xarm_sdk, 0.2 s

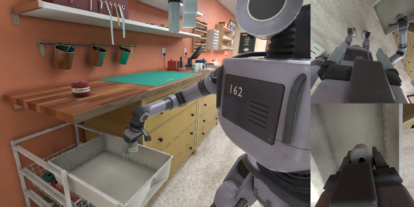R 463 -392 761, 26 -26 -93, -71 -71 0, 59. L 340 -28 1289, 0 0 -100, 0 -100 0, 94. Camera 506 429 1225, -20 -94 -28, -98 21 -1
right.set_servo_cartesian([463.4, -391.6, 761.2, -180.0, -21.7, -45.0])
right.set_gripper_position(535)
left.set_servo_cartesian([340.1, -28.0, 1288.8, 179.9, 0.0, 0.1])
left.set_gripper_position(850)

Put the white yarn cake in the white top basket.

right.set_servo_cartesian([469.0, -394.6, 708.2, -179.5, -21.7, -45.5])
right.set_gripper_position(501)
left.set_servo_cartesian([340.0, -28.0, 1288.8, 179.9, 0.0, 0.1])
